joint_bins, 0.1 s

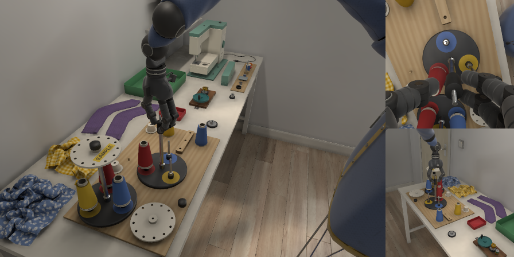R joints 128 0 -130 97 -46 33 12, 739 127 981, 0 -1 -100, -99 10 0, 29, tips 0 -26 176, 15 25 178, -15 25 178. Torso joints 625. Base. Camera 223 684 1503, 45 -67 -58, -81 -58 4

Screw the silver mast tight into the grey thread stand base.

131 125 123 129 136 130 92 48 128 128 128 128 128 128 128 128 128 128 128 128 128
